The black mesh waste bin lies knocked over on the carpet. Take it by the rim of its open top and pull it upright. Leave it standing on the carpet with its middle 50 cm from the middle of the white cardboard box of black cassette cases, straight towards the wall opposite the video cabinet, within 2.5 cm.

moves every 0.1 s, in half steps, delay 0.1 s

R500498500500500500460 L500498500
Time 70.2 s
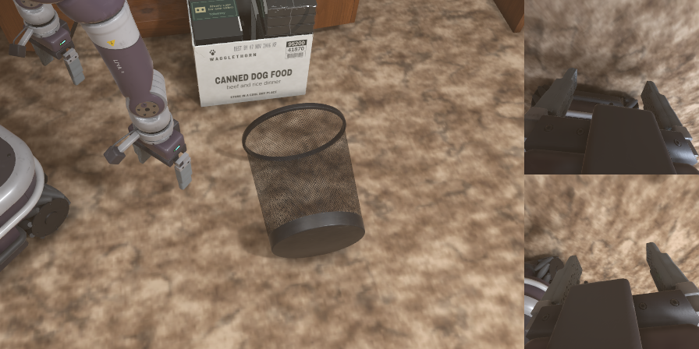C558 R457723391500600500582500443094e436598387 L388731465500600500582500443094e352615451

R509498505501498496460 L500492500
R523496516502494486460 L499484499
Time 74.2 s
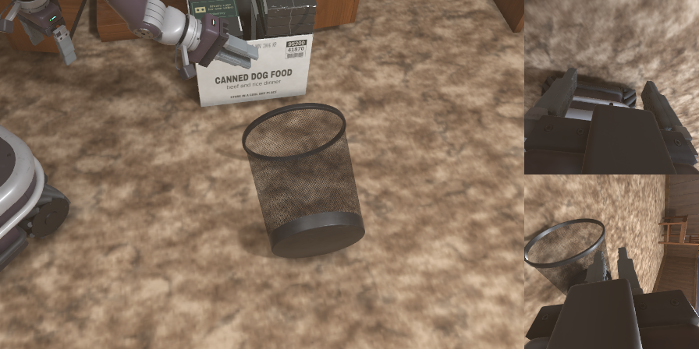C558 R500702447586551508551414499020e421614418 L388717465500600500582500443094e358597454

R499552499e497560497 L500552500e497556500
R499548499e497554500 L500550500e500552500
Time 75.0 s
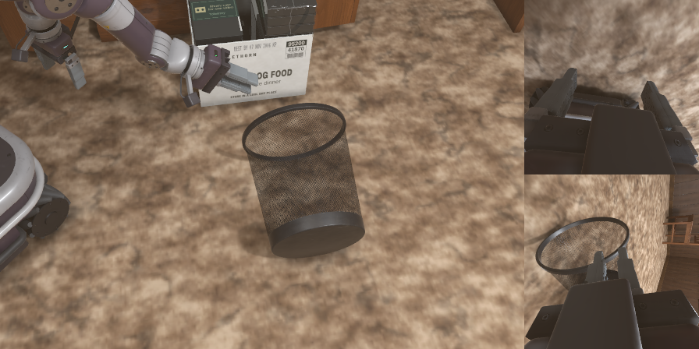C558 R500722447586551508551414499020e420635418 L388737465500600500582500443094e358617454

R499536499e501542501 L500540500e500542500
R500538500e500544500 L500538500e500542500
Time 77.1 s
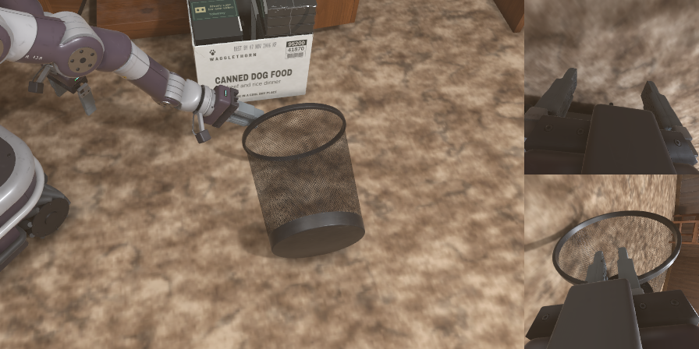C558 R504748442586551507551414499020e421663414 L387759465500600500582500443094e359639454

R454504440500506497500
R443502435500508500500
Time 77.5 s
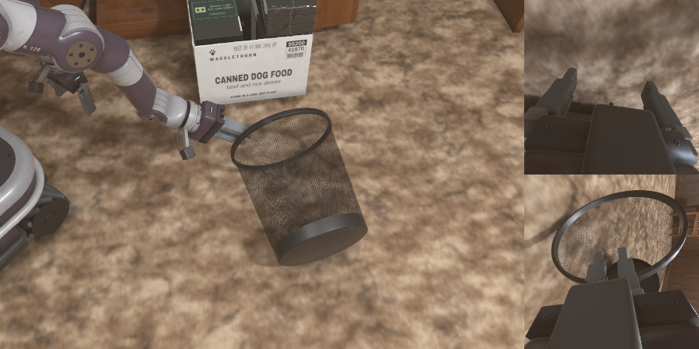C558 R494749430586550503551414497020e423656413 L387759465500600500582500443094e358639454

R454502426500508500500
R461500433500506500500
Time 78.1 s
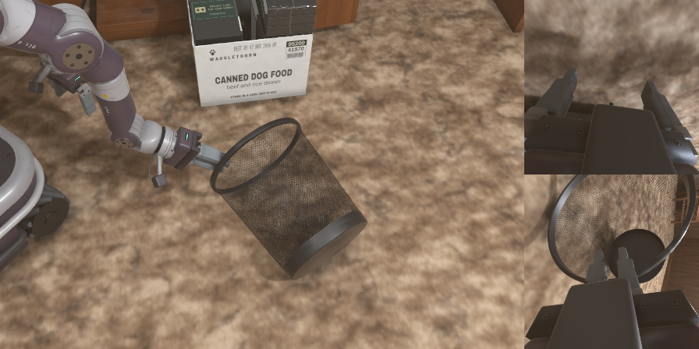C558 R484749412586550498550414494020e425652408 L387759465500600500582500443094e358639454

R478470523502506480540
R480446542505508472540
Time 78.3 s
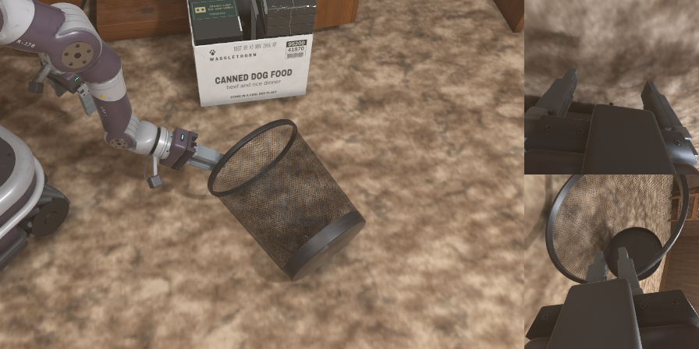C558 R482747415589545497544411492041e422653411 L387759465500600500582500443094e358639454

R484428549505508466529
R499410548503508465500
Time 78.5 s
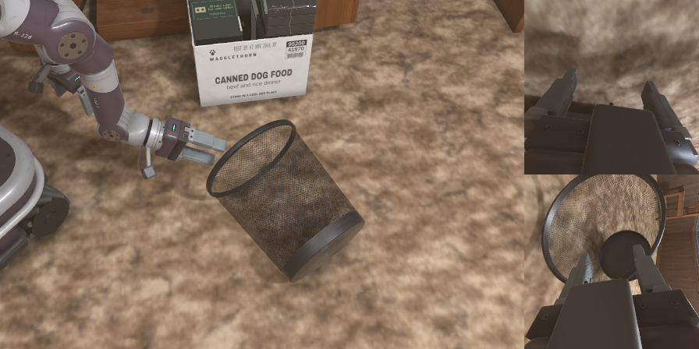C558 R480740419594534495534406489070e418652416 L387759465500600500582500443094e359639454

R511402544505508466500
R518412533505508472500
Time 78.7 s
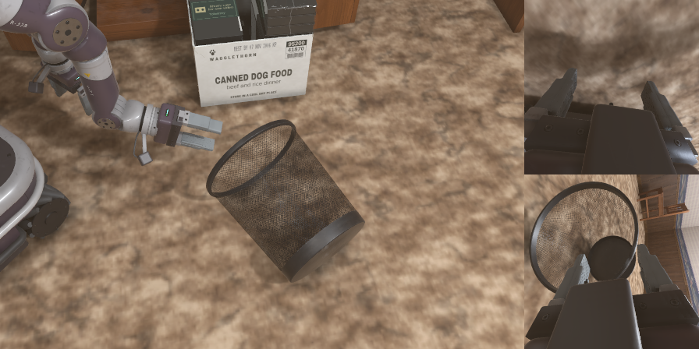C558 R481730424597523493522403487070e416649420 L387759465500600500582500443094e359639454

R518430522504506479500
R510458512501502487500
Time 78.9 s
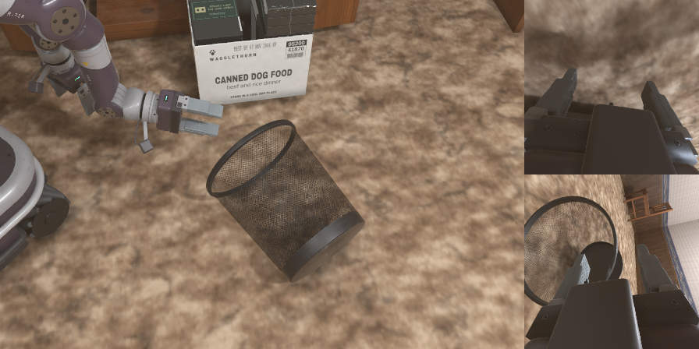C558 R483723426598516491514402485070e416646422 L387759465500600500582500443094e359639454

R503484503
hold
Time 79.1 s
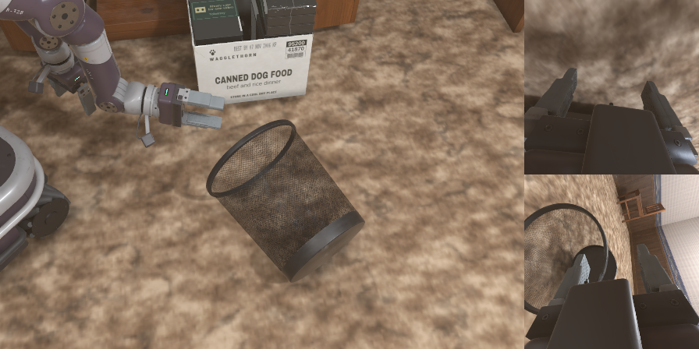C558 R483721427599514491512402485070e416646422 L387759465500600500582500443094e358639454

hold
R520508494500502500500
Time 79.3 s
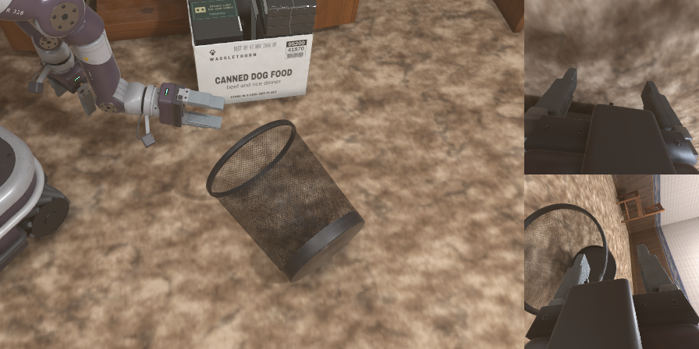C558 R484721427599514491512402485070e416646422 L387759465500600500582500443094e358639454

R541520486500504500500
R556528479500504500500
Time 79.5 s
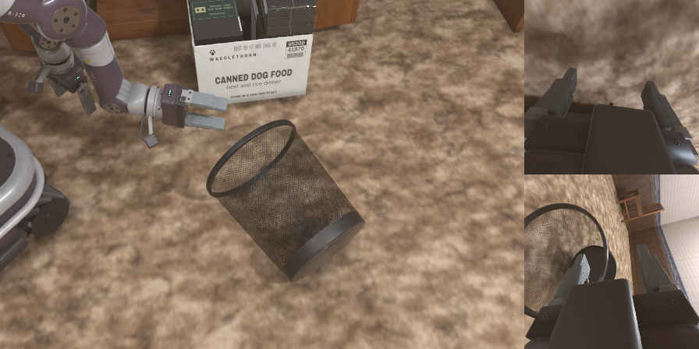C558 R488723426598514489512402485070e417649420 L387759465500600500582500443094e358639454

R566526474500504500500
R573524472
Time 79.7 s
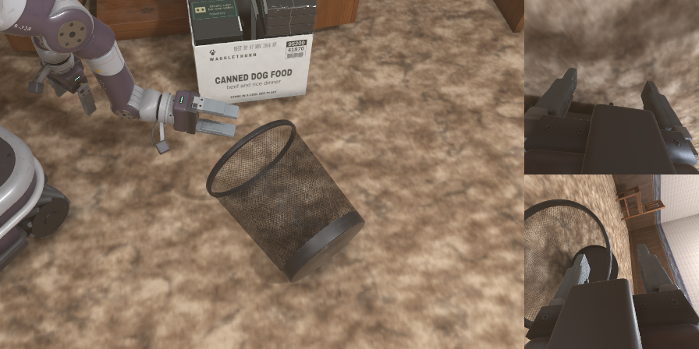C558 R495726423598513488511402485070e420654416 L387759465500600500582500443094e358639454

R571520474500502500485
R562514476
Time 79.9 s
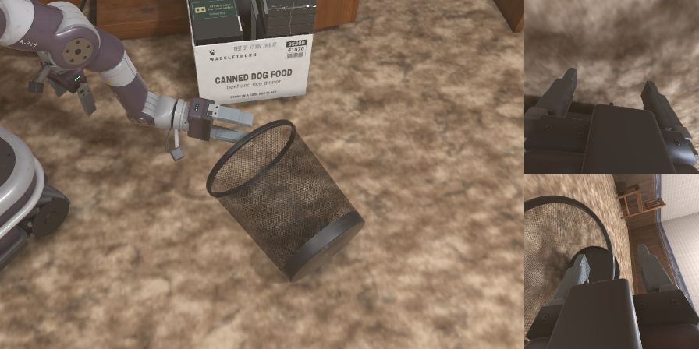C558 R503729420598513487511402485068e422658412 L387759465500600500582500443094e358639454

R549508480500500500472
R535504483
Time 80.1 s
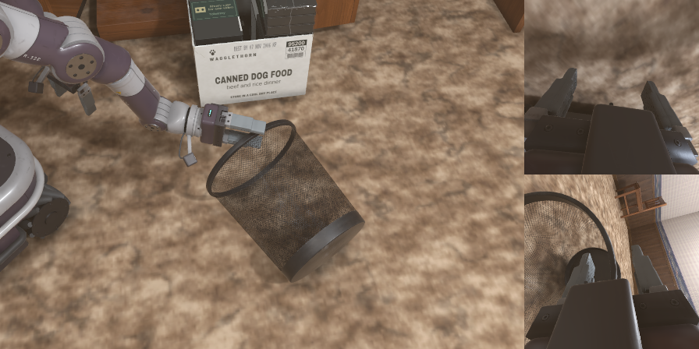C558 R508730418598513486511402485040e423662409 L387759465500600500582500443094e358639454

R524502489
R513500495
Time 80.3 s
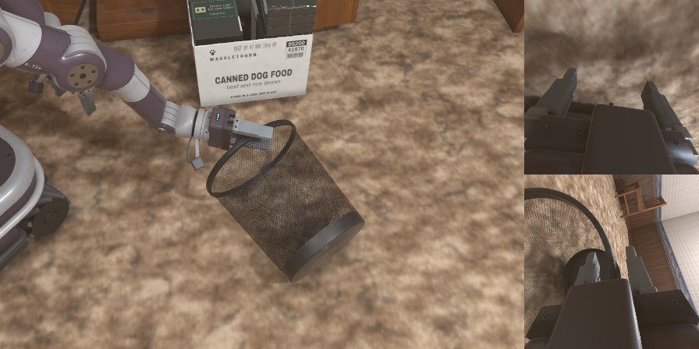C558 R511730417598513487511402485040e424664407 L387759465500600500582500443094e358639454

hold
hold
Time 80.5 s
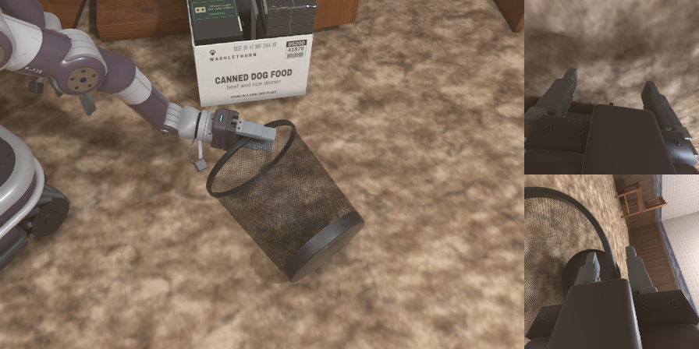C558 R512731417598513487511402485040e424664407 L387759465500600500582500443094e358639454

R499496499500500500460
hold
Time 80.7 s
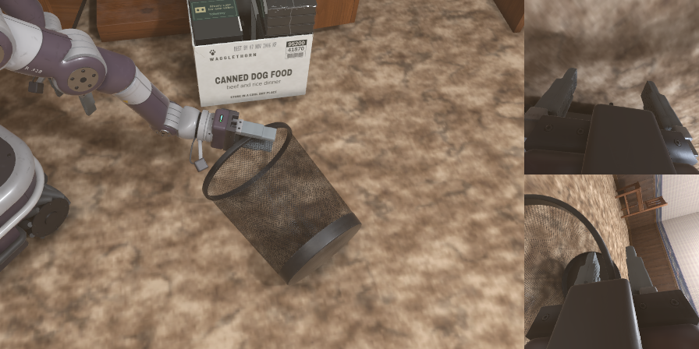C558 R511731417598513487511402485022e424664407 L387759465500600500582500443094e358639454

hold
hold
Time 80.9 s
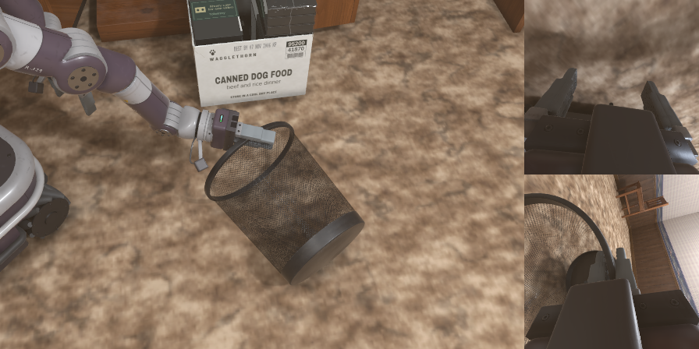C558 R511731417598514487512402485014e424664407 L387759465500600500582500443094e358639454

hold
hold
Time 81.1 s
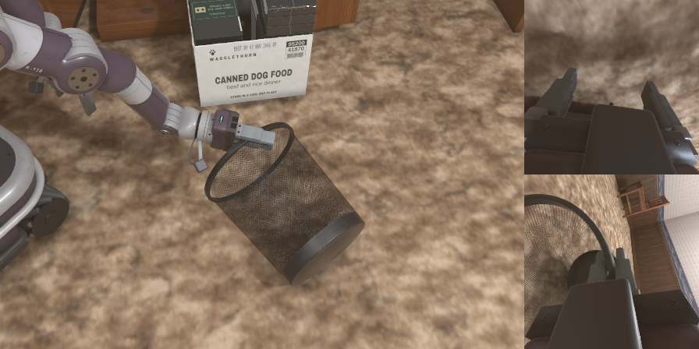C558 R511731417598515487512402484014e424663407 L387759465500600500582500443094e358639454

hold
hold
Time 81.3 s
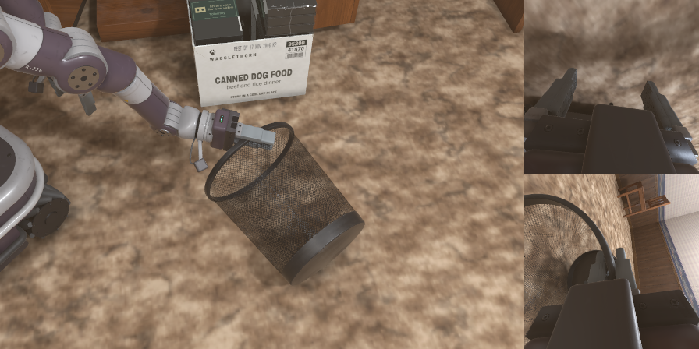C558 R512731417598515487512402484014e424663407 L387759465500600500582500443094e358639454

hold
R500492500
R499490501
hold
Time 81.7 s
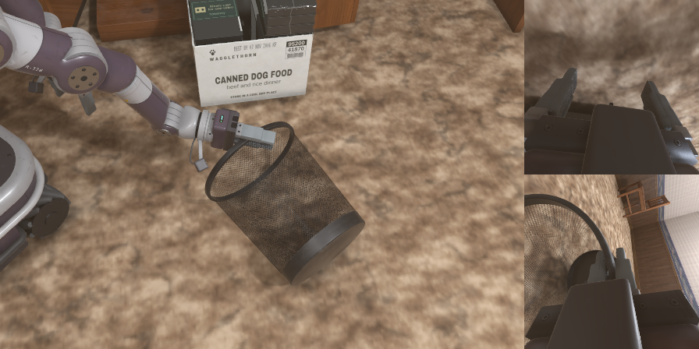C558 R512731417598515487512402484014e424663407 L387759465500600500582500443094e358639454

hold
R500494500
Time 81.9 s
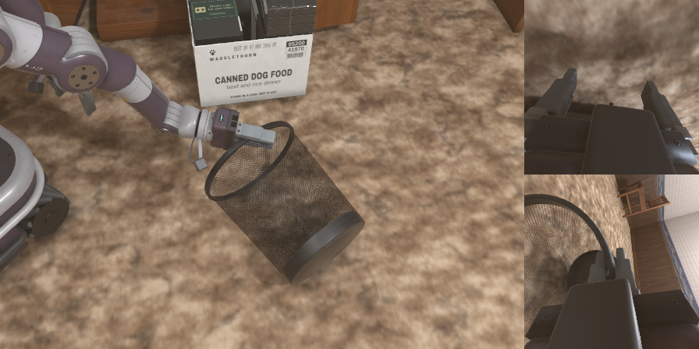C558 R511731417598515487512402484014e424663407 L387759465500600500582500443094e358639454

hold
R503486494500500500500
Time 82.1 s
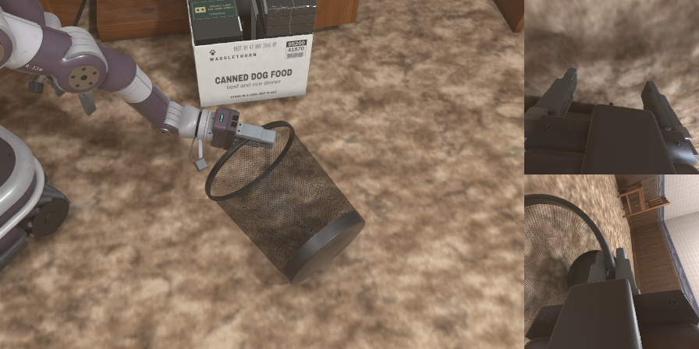C558 R512731417598515487512402484014e424663407 L387759465500600500582500443094e358639454

R507470487504500504500
R511452480510502507500
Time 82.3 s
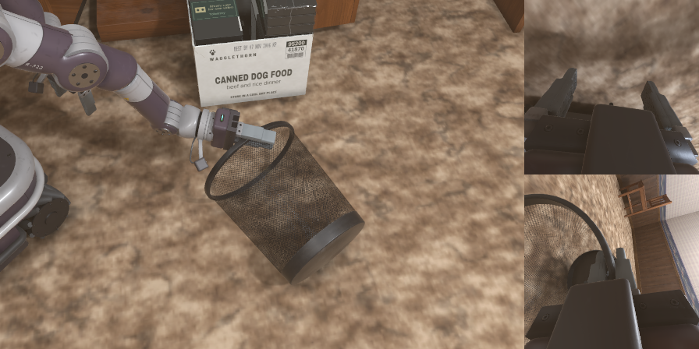C558 R512729416598517487515403481014e426658407 L387759465500600500582500443094e358639454

R513438474517504511500
R515430470523506516500
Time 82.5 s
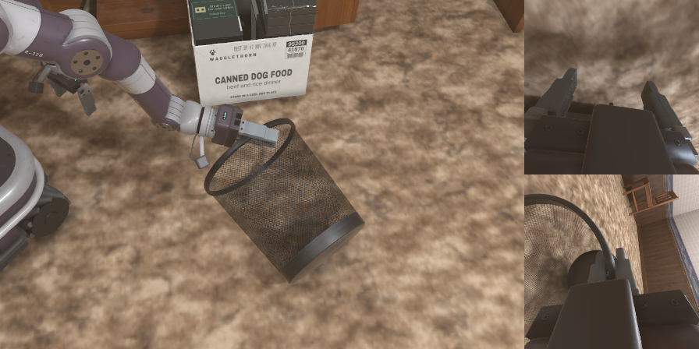C558 R513723413596524488520405474014e430648406 L387759465500600500582500443094e358639454

R515424467526510516500
R512428461527512518500
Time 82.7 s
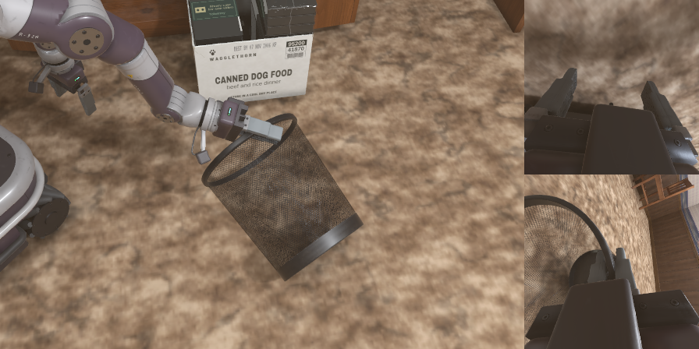C558 R515716410594533487526410464014e433635405 L387759465500600500582500443094e358639454

R509436462527514515500
R506444459527518515500
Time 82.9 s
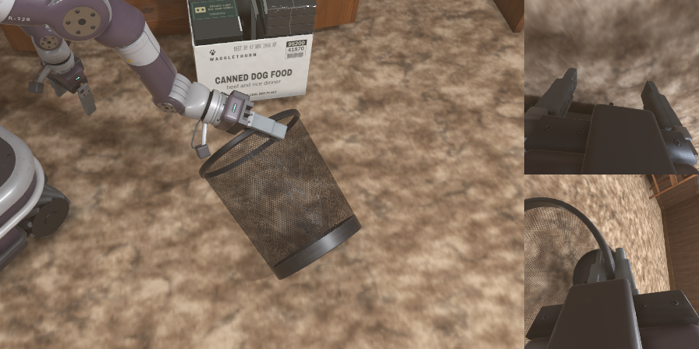C558 R516710406591540487531417454013e435625402 L387759465500600500582500443094e358639454

R503454459529522513500e496442472
R503462462529520511500
